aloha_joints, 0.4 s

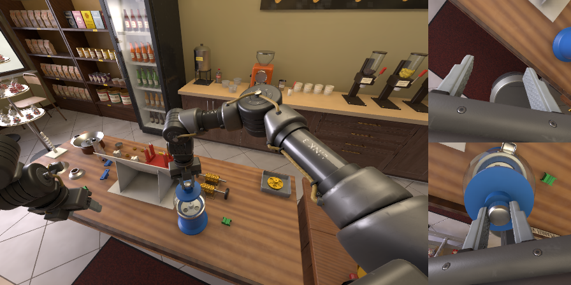R joints 97 4 -112 76 -71 12 -14, 572 -65 276, 0 0 -100, -5 -100 0, 28. L joints 104 42 -107 120 -72 -11 -24, 524 259 343, 31 -5 -95, -18 -98 0, 70. Torso joints 887. Base. Camera 131 -27 817, 75 -25 -61, -32 -95 0
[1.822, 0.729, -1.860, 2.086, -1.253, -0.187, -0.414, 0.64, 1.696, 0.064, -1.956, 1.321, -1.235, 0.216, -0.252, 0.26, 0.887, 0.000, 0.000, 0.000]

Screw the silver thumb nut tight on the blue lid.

[1.822, 0.729, -1.860, 2.084, -1.253, -0.187, -0.416, 0.64, 1.692, 0.065, -1.948, 1.316, -1.241, 0.212, 0.648, 0.11, 0.887, 0.000, 0.000, 0.000]
